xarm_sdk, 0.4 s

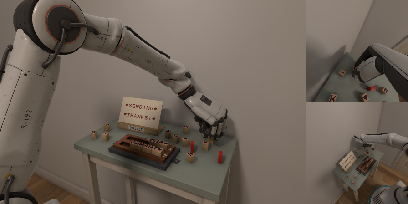R 717 -9 855, 19 7 -98, 36 -93 0, 6, tips 21 46 176, 22 86 178, 9 62 98, -14 58 87, -30 57 79. Base. Camera 115 -397 1238, 60 73 -33, 77 -64 -3
arm.set_servo_cartesian([716.8, -8.8, 854.6, 179.9, -12.0, 20.8])
arm.set_gripper_position(40)
arm.move_thumb(21.5, 46.3, 176.3)
arm.move_index(22.1, 85.8, 177.8)
arm.move_middle(9.4, 62.1, 98.0)
arm.move_ring(-13.9, 58.0, 87.0)
arm.move_little(-30.5, 56.9, 78.8)
base.move(0.0, 0.0, 0.0)

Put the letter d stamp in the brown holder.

arm.set_servo_cartesian([698.9, 2.6, 900.4, 180.3, -12.1, 28.4])
arm.set_gripper_position(0)
arm.move_thumb(22.5, 57.3, 173.3)
arm.move_index(24.5, 74.5, 175.0)
arm.move_middle(9.4, 62.2, 91.3)
arm.move_ring(-14.7, 59.6, 80.7)
arm.move_little(-30.2, 58.8, 73.6)
